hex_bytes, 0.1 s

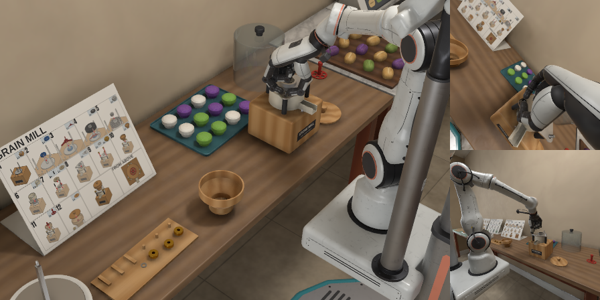R 191 1075 1586, 0 100 0, -94 0 33, 0, tips 25 51 155, 26 81 156, 9 63 95, -14 59 84, -30 58 76. Base. Camera 1275, 1 63 78, 100 -1 0

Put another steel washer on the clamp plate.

7FF7FF81B800800800FF9800800800800800800800800800800800800800800800800800800
